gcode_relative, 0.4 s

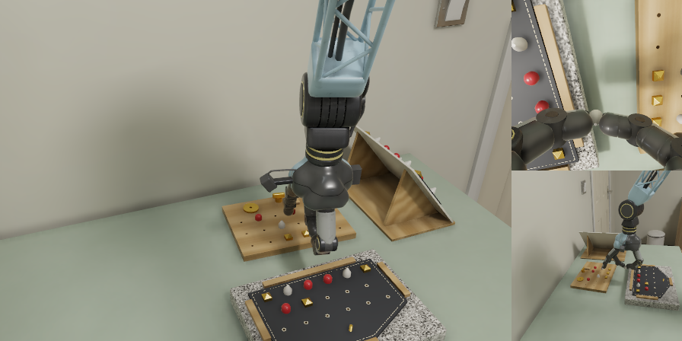R 712 -207 80, 6 -3 -100, 89 -45 6, 6, tips 0 -16 158, 30 95 176, 0 13 160, -30 96 176. Camera 204 274 640, 71 -49 -52, -57 -82 0

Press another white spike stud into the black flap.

G91 G1 X-65.6 Y35.7 Z-2.7 A0.5 B0.1 C9.8 S0.0
